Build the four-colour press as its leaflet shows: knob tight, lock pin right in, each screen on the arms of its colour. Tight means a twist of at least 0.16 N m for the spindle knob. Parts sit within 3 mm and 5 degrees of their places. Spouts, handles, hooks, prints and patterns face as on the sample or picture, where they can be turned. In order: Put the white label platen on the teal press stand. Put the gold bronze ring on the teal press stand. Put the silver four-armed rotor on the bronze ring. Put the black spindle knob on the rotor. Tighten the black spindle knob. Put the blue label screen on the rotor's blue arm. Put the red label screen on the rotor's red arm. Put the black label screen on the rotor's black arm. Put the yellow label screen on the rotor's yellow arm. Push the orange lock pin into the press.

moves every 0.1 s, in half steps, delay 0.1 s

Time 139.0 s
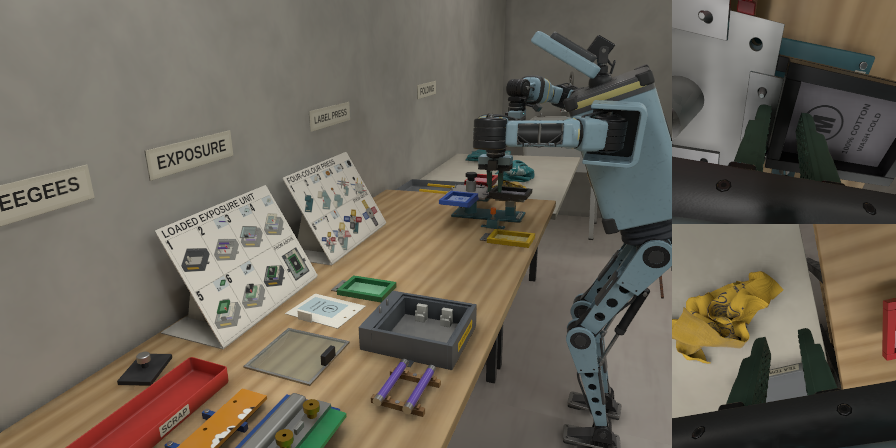C518 R680594792500600500449500414026e744556831 L636624715500600501586500449026e610559643

hold
hold
L499484501
L499464499500500500506
L496454487
L491458472
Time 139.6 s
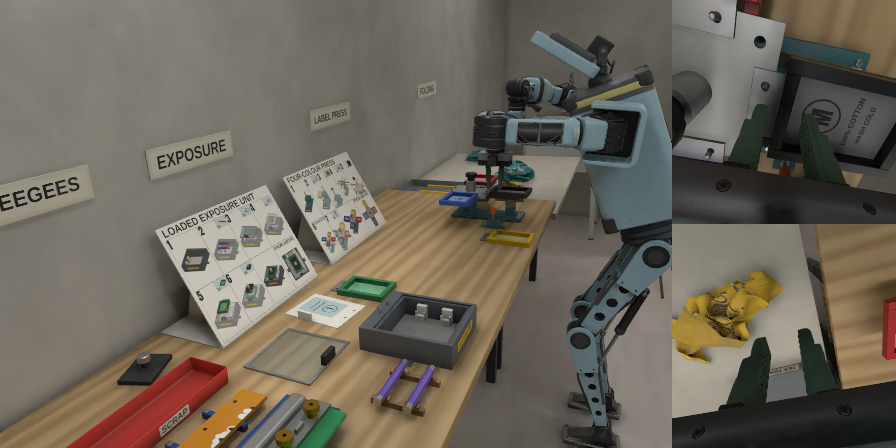C518 R680594792500600500449500414026e744556831 L635619715500600500586500449032e610557643

L482480444
L475506420e503500411
L472526406e509510399
L472534406e514520397
L473544407e521526401
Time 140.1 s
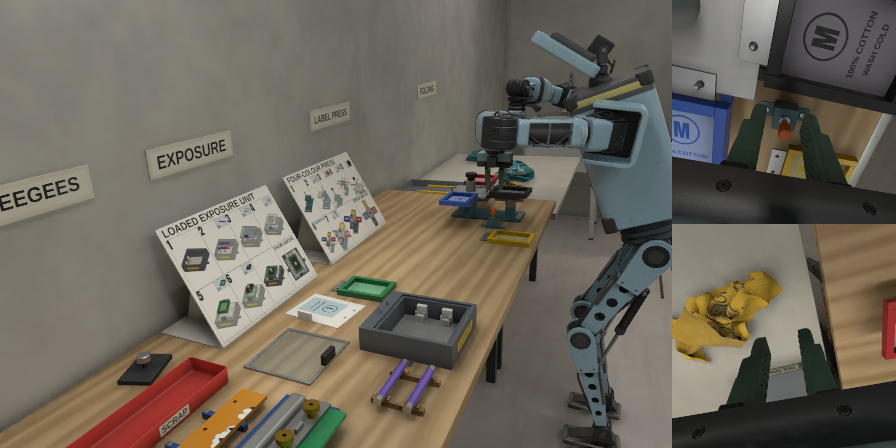C518 R680594792500600500449500414026e744556831 L629619696500600501586500449032e611556624

L474548410e529524405
L475552411
L475554411
L472550414
L476548418499502499500
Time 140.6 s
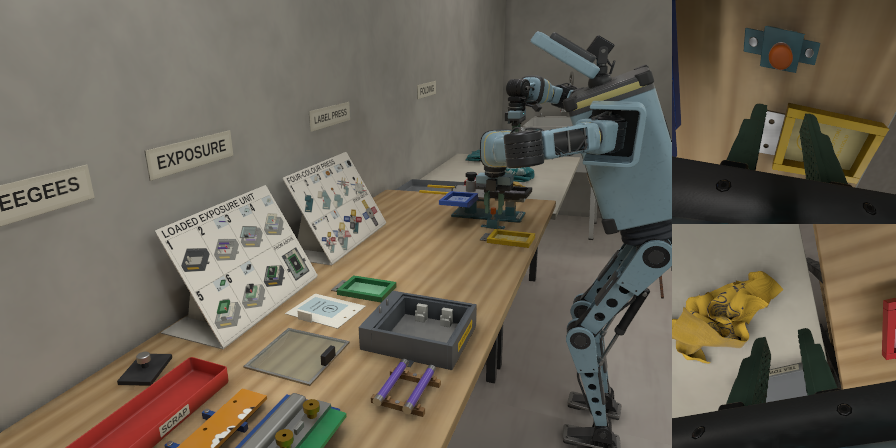C518 R680594792500600500449500414026e744556831 L622632671500600500586500449032e619563597

L481538437
L487526456
L493512479
hold
hold
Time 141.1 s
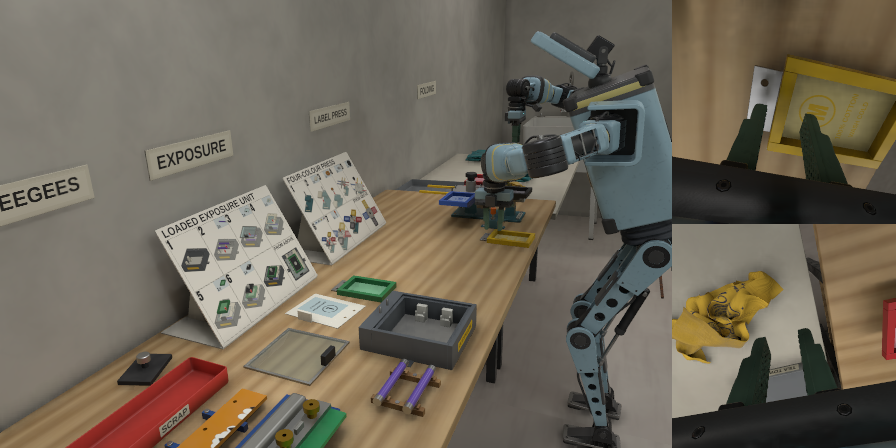C518 R680594792500600500449500414026e744556831 L618640658501600500586500449032e628567584

L497512500499498501500
L494526500
L497530500
L500528500e496502507
L500518500
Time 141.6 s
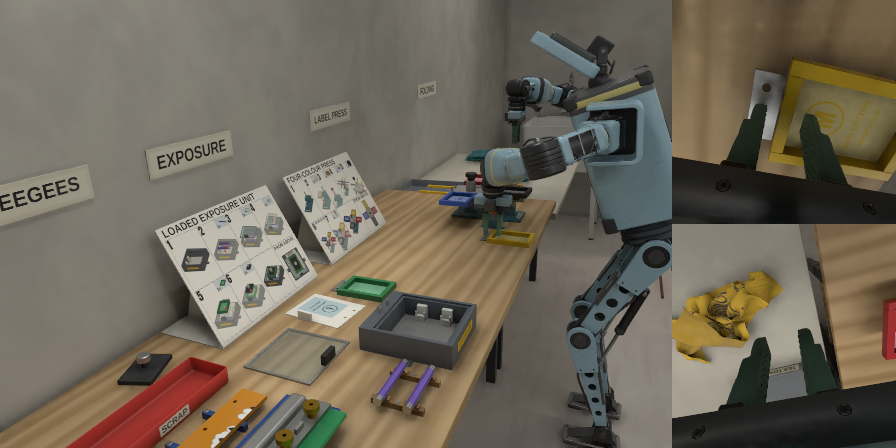C518 R680594792500600500449500414026e744556831 L618646658500600499586499449032e627568585

hold
hold
L500500500500500500468
hold
hold
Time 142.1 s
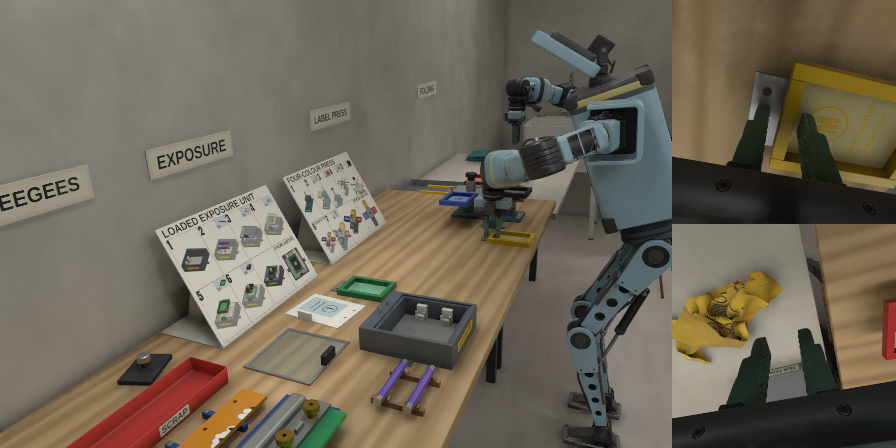C518 R680594792500600500449500414026e744556831 L618646658500600500586500449019e627568586

hold
hold
hold
L500480500
L500456503500496500500
L496430513500484500500
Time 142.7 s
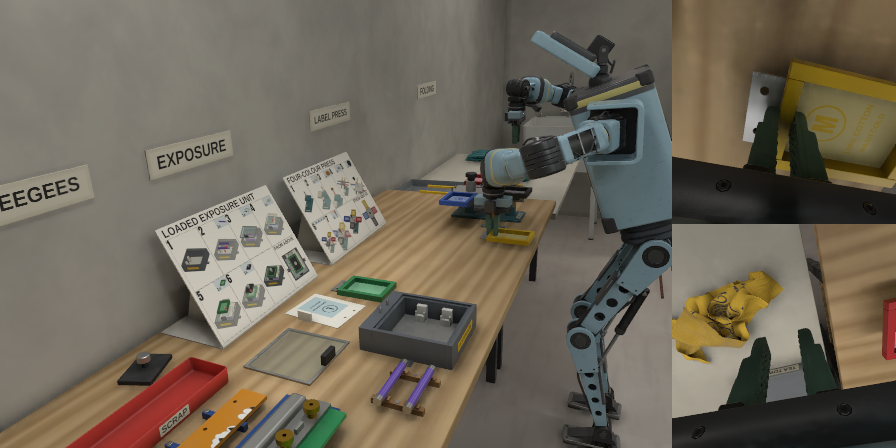C518 R680594792500600500449500414026e744556831 L618643658500600500586500450011e627567585

L495410526500472500500
L491404541500456500500
L488410552500442500500e469464546
L485422558500434500500e467460554
L484432562500430500500
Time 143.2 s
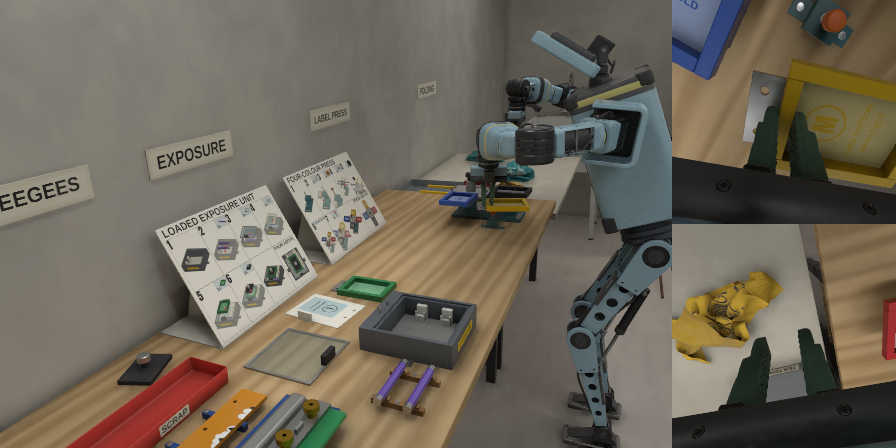C518 R680594792500600500449500414026e744556831 L615620668500600500599500487011e624560590

L484446562500428500500
L485458561500428500500
L484462562500428500500
L485466564500428500500
L487474562500430500500e484472562
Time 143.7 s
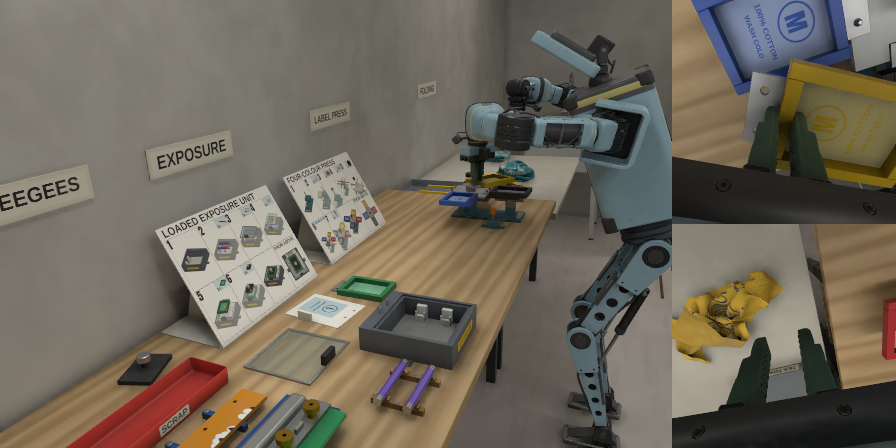C518 R680594792500600500449500414026e744556831 L610605687500600500581500559011e614552610

L484480562499430501500
L484488562500428500500
L485494561501428501500
L485498561501428501500
L484498562501430501500
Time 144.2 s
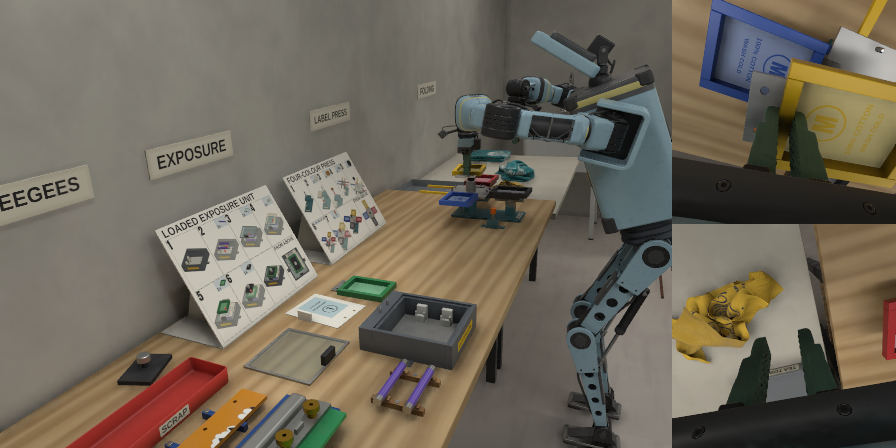C518 R680594792500600500449500414026e744556831 L607602703500600499532501595011e612548624

L484500562500430500500
L487500562500428500500
L487500562501428501500e504490562
L485502561501430501500e506490562
L484506562501430501500
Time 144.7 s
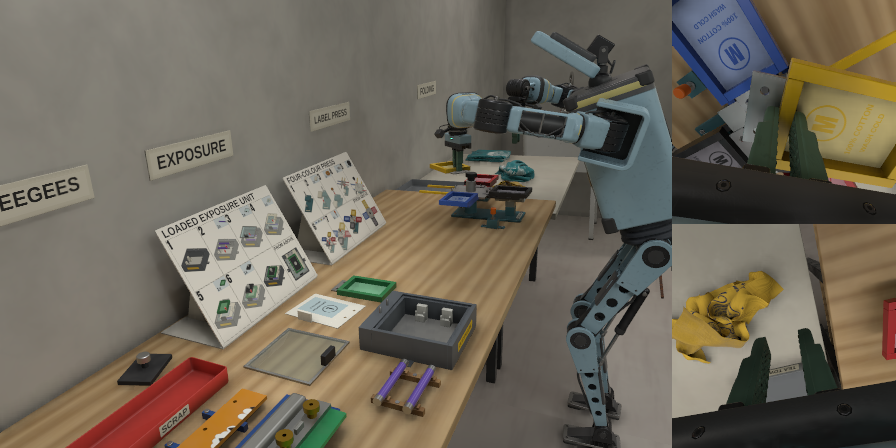C518 R680594792500600500449500414026e744556831 L602603720500600499465501594011e611546642

L485516561501428501500
L485540558500432503500
L488560552500440503500
L492560537500458500500
L495544520503476500500
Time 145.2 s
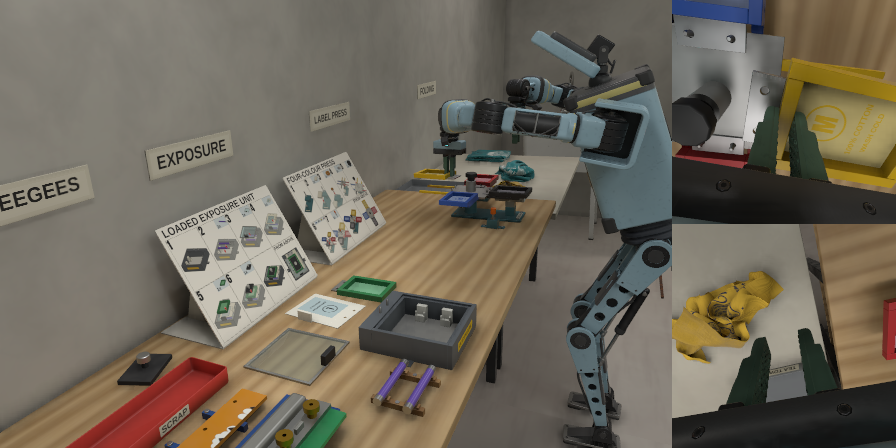C518 R680594792500600500449500414026e744556831 L598614736500600499416501554011e614552662

L496524507501488501500
hold
hold
hold
L503508503500502500500
L506518506
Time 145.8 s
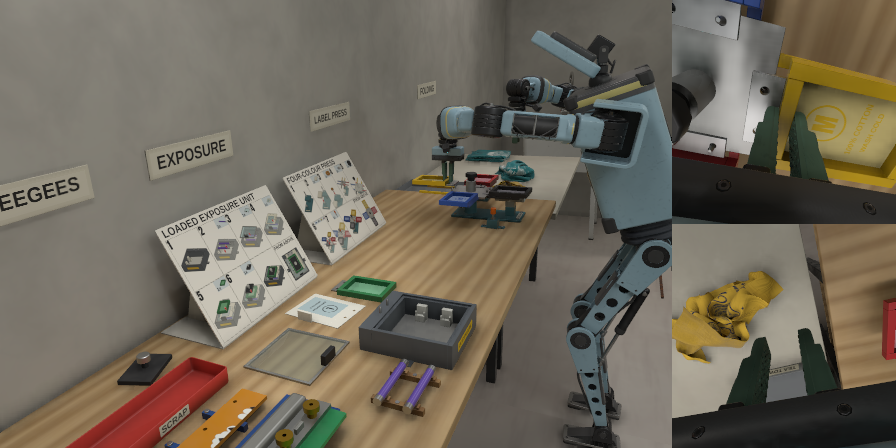C518 R680594792500600500449500414026e744556831 L598617737500600499413500549011e614554663

L504522504
L501520501
L500518500
L500518500
L500510500
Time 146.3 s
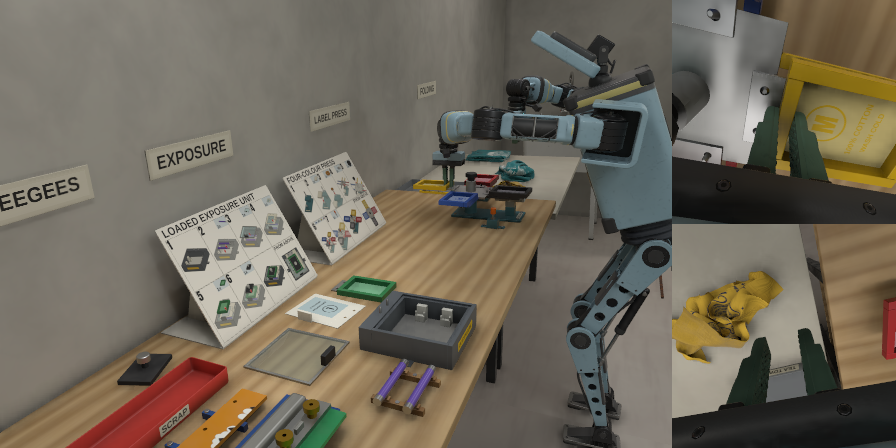C518 R680594792500600500449500414026e744556831 L598623738500600499413500550011e614556664

hold
hold
L500504500500500500515
hold
hold
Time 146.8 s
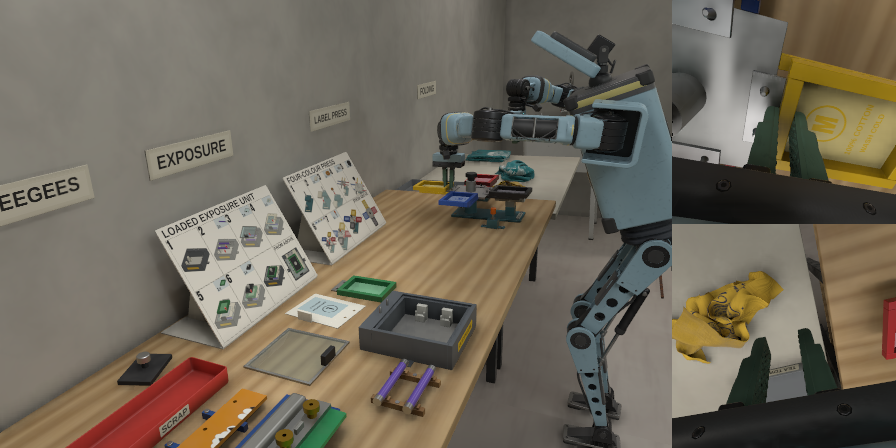C518 R680594792500600500449500414026e744556831 L598624738500600500413500550018e614557663

hold
hold
hold
L503484497
L504460496499502499510
L508430486500510500500
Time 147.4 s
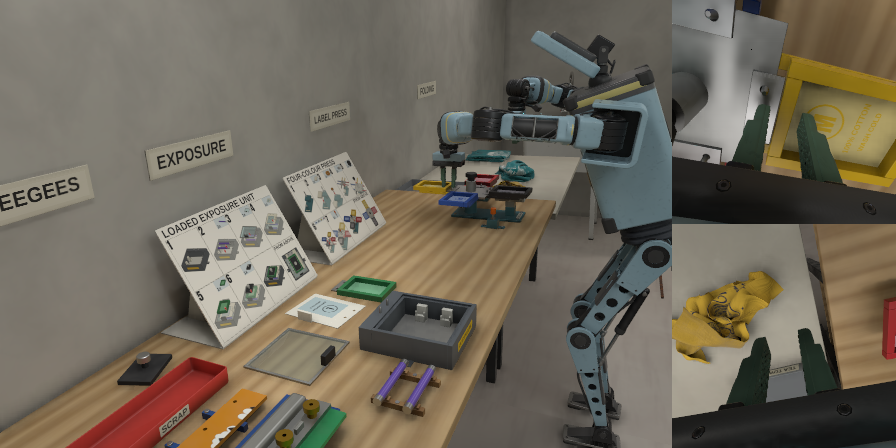C518 R680594792500600500449500414026e744556831 L598621738500600500413500550026e614556663

L515416470500522500500
L524428453500534500500
L532454439500544500500
L539490423500554500500e489484420
L546516413499562499500
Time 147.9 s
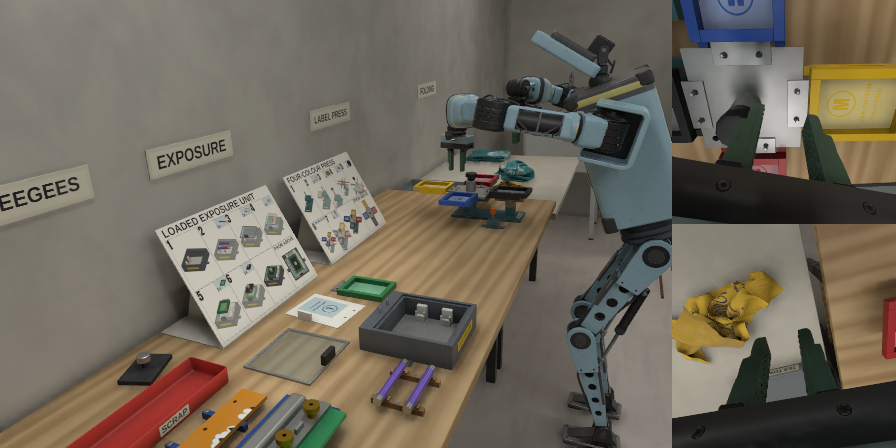C518 R680594792500600500449500414026e744556831 L605604726499600501432499573036e612547651

L550532409499566499500
L548538408500566500500
L547540409499564499500
L547542412499562499500
L546552419500558497500
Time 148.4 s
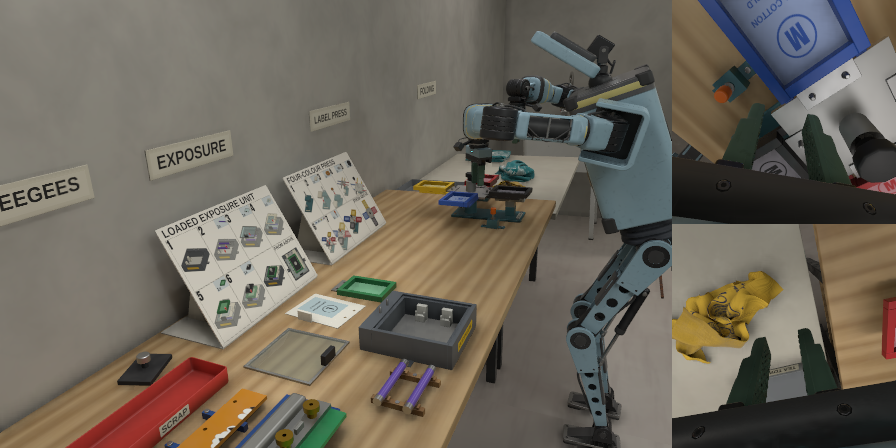C518 R680594792500600500449500414026e744556831 L618614701499600500488500599036e611550627

L540556427500554497500
L530548446500540500500e511520455
L519536466500526500500
L508520483
hold
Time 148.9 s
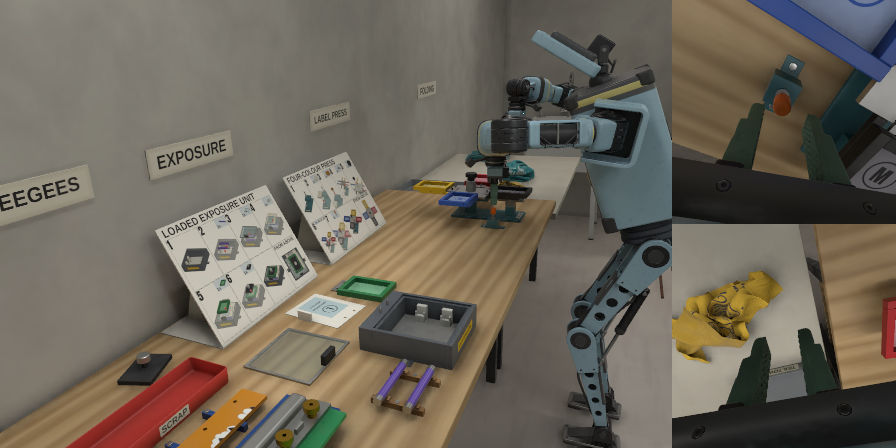C518 R680594792500600500449500414026e744555831 L627626686500600501526499597036e614556611

hold
hold
hold
L499516501
L497532503497500500500
L499540501
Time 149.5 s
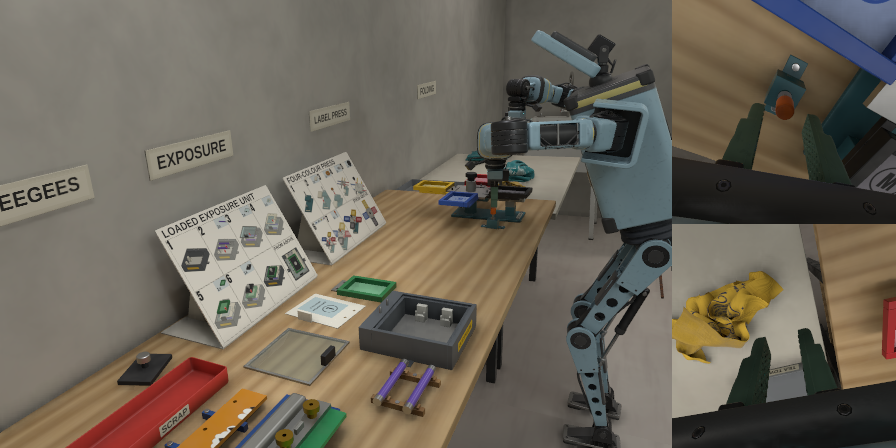C518 R680594792500600500449500414026e744556831 L626629686500600500526500597036e614558611

L500536503
L500522500
hold
hold
L500500500500500500473
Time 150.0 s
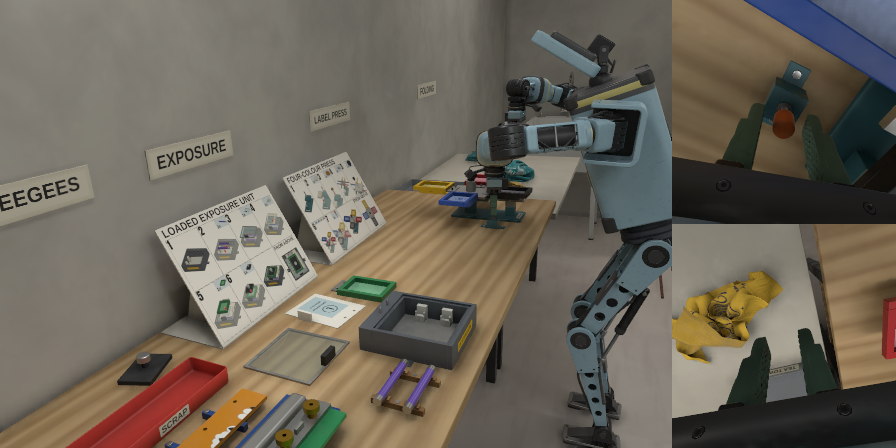C518 R680594792500600500449500414026e744556831 L626635686500600499526501597036e613561613

hold
hold
hold
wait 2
L500482500
L501460501500502500500
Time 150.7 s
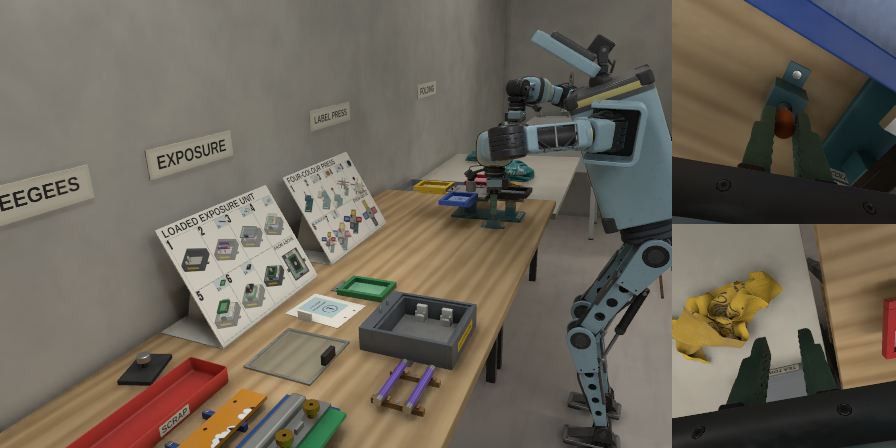C518 R680594792500600500449500414026e744556831 L626635686500600499526501597017e613561613

L501434507500508500500e501464499
L503416517500518500500e500454508
L508414538500542500500e496452533
L511424558500566500500
L514436572500580500500
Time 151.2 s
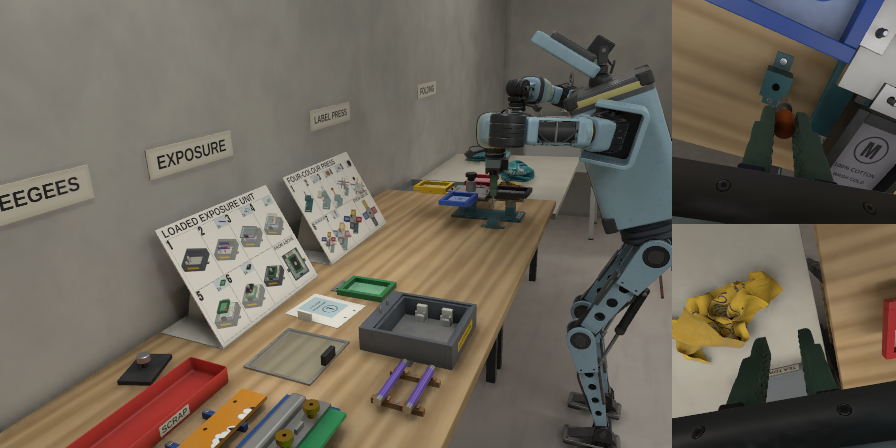C518 R680594792500600500449500414026e744556831 L627617690500600500542500591017e613552615

L515450576499586499500
L515468576501588499500
L516484578501588499500e497496578
L516496578500590500500e499498578
L515502576500590500500e504506579
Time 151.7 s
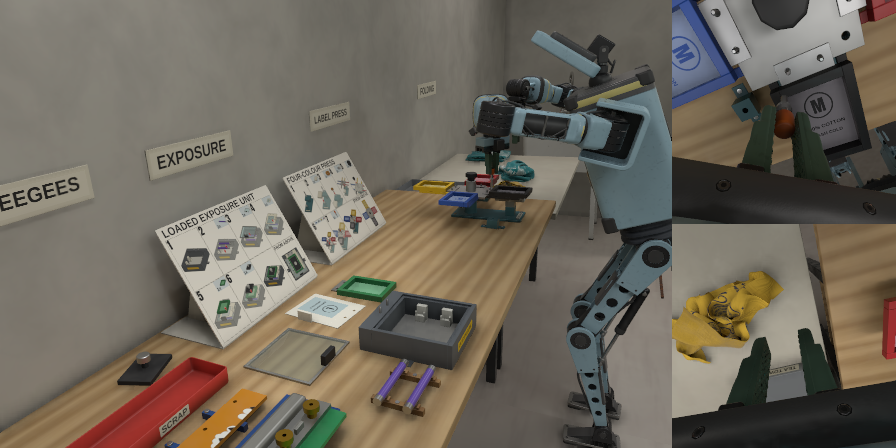C518 R680594792500600500449500414026e744556831 L631605711500600499595500532017e611547637

L516510575501588499500e505516572
L515518571501580499500e508518566
L511520552503562500500
L506518534501542501500
L503510517500520500500
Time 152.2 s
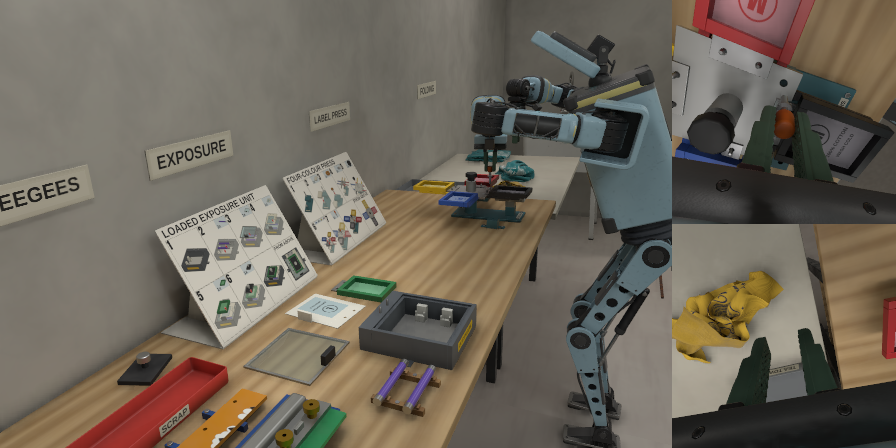C518 R680594792500600500449500414026e744556831 L635608730500600500591500458017e613550656

hold
L500500500
hold
L500502497
L499510496
L497518494
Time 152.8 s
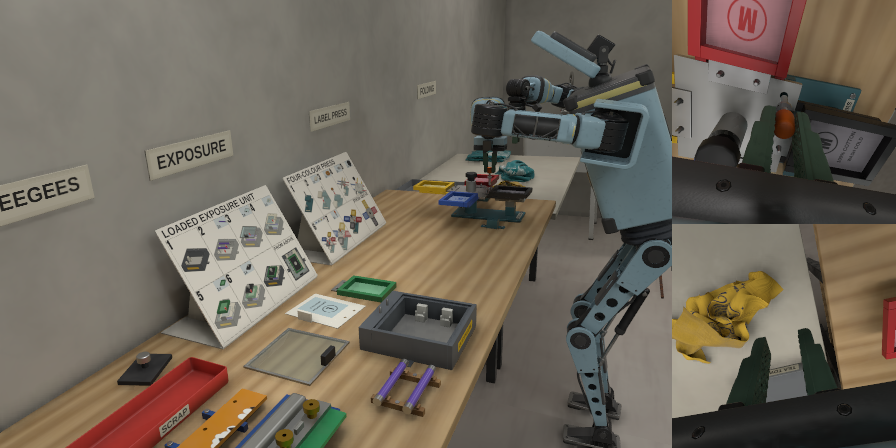C518 R680594792500600500449500414026e744556831 L635609732500600500587500450017e613551658

L499520496
L501518499
L500518500
L500516500
L500510500
